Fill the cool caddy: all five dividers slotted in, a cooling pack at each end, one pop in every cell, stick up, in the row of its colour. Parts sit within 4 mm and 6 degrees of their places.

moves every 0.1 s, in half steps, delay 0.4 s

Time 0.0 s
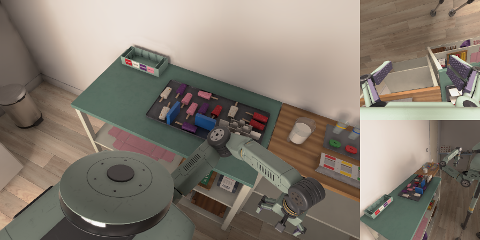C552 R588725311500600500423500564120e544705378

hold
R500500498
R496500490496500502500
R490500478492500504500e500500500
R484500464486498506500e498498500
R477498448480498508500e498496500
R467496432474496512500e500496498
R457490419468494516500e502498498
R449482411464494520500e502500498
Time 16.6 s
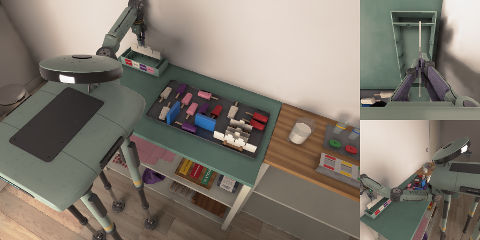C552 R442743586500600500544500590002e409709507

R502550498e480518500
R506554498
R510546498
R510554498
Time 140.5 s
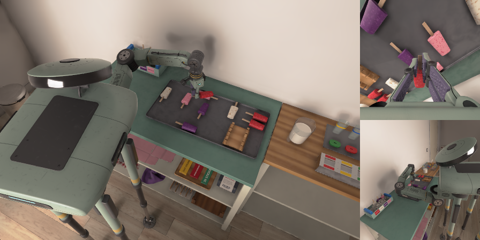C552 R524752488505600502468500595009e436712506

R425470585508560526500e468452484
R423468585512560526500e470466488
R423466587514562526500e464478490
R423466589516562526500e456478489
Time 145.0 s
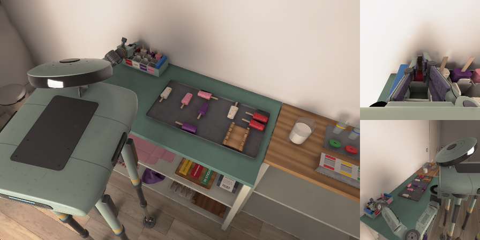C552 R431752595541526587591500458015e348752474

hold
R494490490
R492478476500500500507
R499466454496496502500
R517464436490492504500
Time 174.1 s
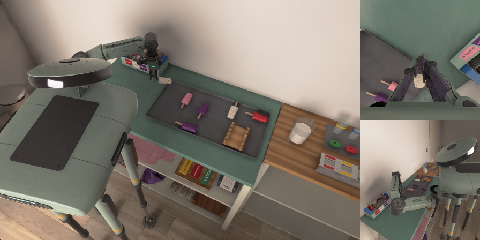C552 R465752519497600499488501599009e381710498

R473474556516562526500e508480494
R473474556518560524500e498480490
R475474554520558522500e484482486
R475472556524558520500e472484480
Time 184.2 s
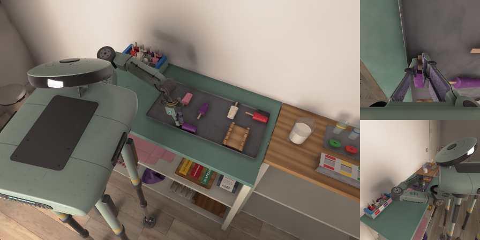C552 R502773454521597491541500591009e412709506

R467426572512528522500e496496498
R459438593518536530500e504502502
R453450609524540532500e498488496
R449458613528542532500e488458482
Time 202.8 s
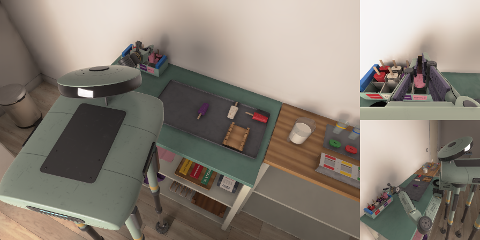C552 R459732559541526588591500458009e365743453

R502538500
R502550500
R500558500
R500558500
R500548500
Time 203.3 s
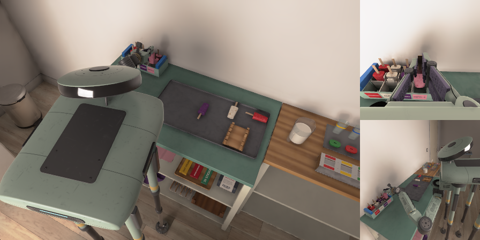C552 R459734559541526587591500458009e365745453

R500536500498500500500
R500524500
R500514500
hold
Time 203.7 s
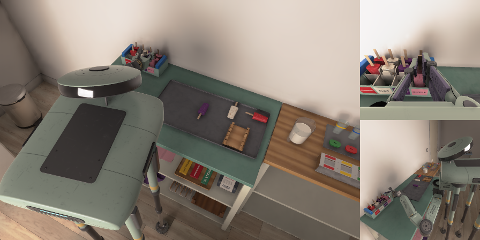C552 R459747559541526588591500458009e365756451

R500502500
hold
hold
R500500500500500500512
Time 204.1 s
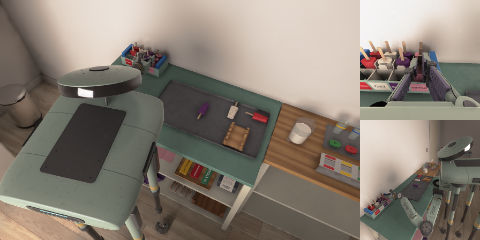C552 R459752559541527587591499458009e366758451

hold
hold
hold
hold
hold
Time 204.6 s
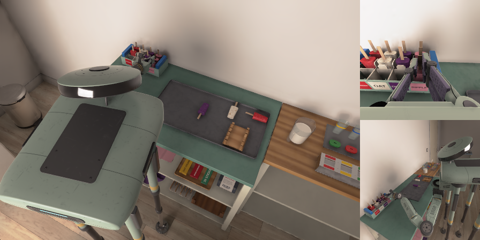C552 R459752559541527587591499458011e366758451

hold
hold
R496490488
R492480474498498502507
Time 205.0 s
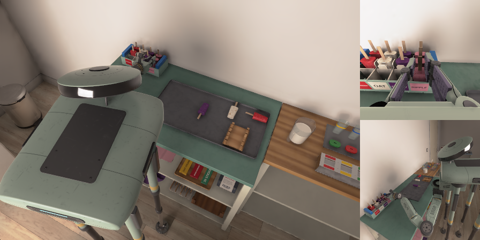C552 R459752559541527587591499458021e366758451

R493468452490492504500
R503462432480484508500
R519472422464476512500
R537486420452468515500
R547498425448462515500
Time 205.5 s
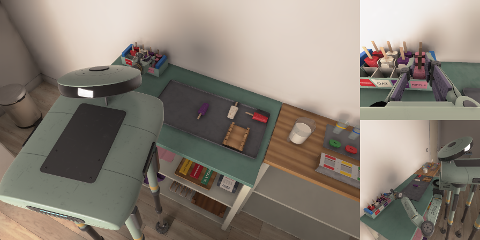C552 R458748553538530587592499460027e364754449

R551506431446462511500
R553510435446458505500
R553512439450454501500e605418583
R555510439454450499500e601408559
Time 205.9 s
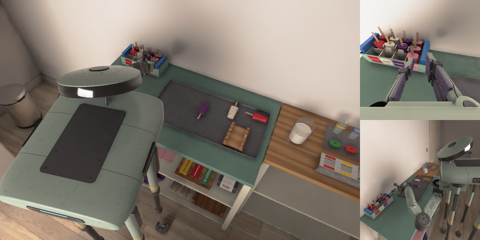C552 R463744539520554582597499477028e366736457

R553510439456448495500e595424545
R551508441460446490500e583462541
R551510445464446488500e572486537
R553510445468442484500e562496533
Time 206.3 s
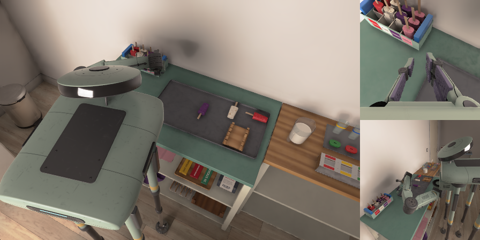C552 R475747524493583555599499514028e391711480

R551510445472442484500e548502525
R549510445476442482500e536504518
R549510449480440480500e524504512
R549508449484440478500e516504508
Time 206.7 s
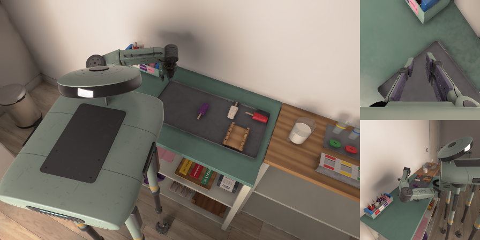C552 R485749513485594529588500547028e403705486

R549508451486440480500e510502504
R549508451490438480500e508504504
R549506451492436480500e508510506
R549506451496436482500e508502504
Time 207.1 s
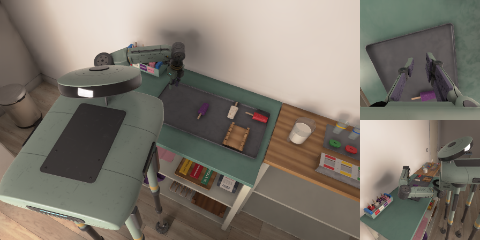C552 R495750501490599507559500581028e412705490

R547506453498434484500e510484498
R545506455500436486500e516484500
R545506455500436488500e526502510
R547506455502434488500e540510514
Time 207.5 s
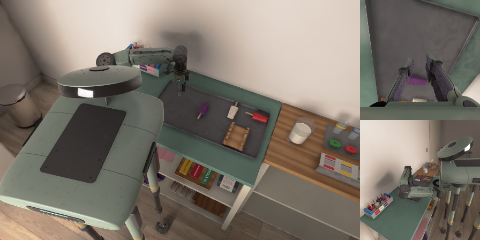C552 R507752489505600500511500599028e415706491

R545506457504434490500e550514519
R543504457504432492500e558496513
R543506457504432494500e568492511
R541510456504436494500e572490507
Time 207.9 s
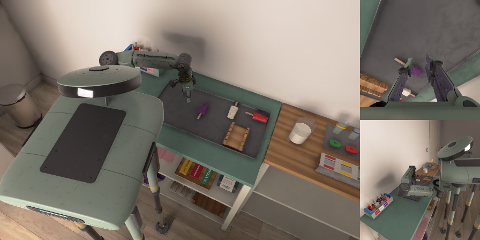C552 R516753481512599504470500595028e418704492

R538514460504440494500e576504509
R530522470504454496500e562506507
R518532480502470498500
R508530492
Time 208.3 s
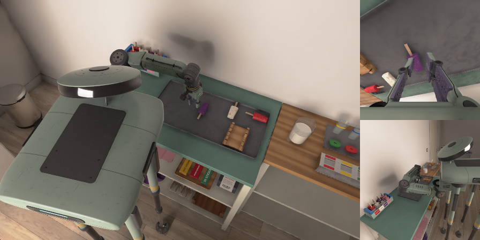C552 R525755471513598514428499570028e431704495

R502522496
R500512500
hold
R500500500500498500500
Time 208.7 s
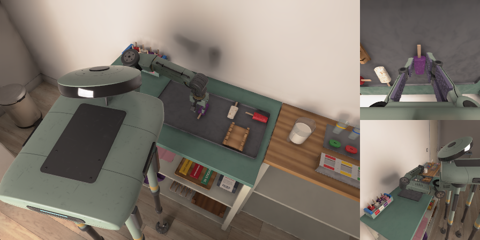C552 R531761465510597520411500545028e445705496

hold
R500500500500500500500
R500502502500500500490
R500512502
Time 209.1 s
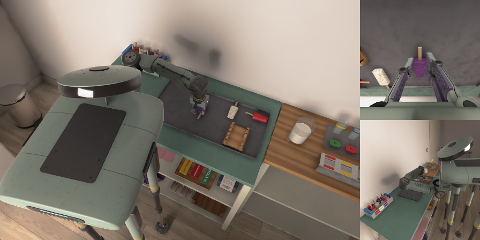C552 R531762465510597520411500545028e445705496

R500526500
R498538498
R500542500
R500536500
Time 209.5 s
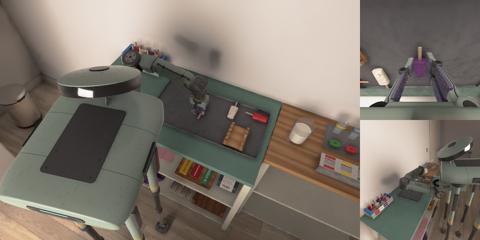C552 R531763466510597520411500545025e445705496

R500522500
R500510500
hold
R500500500
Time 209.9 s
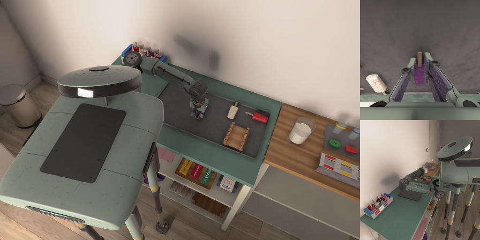C552 R531771466510597520411500545018e446709498

R500498500500500500489
hold
R500500500
hold
hold
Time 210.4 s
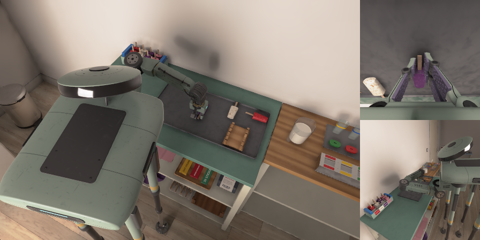C552 R531773465510597520411500545018e446710498

hold
R500500500500500500497
hold
hold
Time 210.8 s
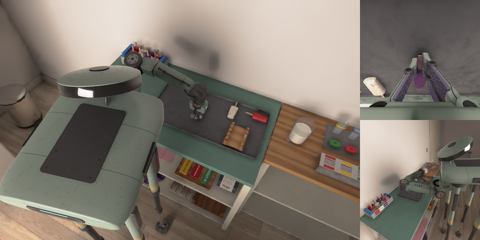C552 R531773465510597520411500545009e446710498

R498486500e492488498
R496470504498504500500e486486496
R488452516496516502500e468492498
R476444530494532504500e450502499
R461448542494546506500
R453456553492558508500
